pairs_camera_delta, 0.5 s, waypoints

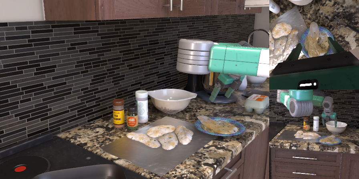R 367 29 1206, -24 75 61, 83 -16 53, 89. Base. Camera 502, -2 -96 -26

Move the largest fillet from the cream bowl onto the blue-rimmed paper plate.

done
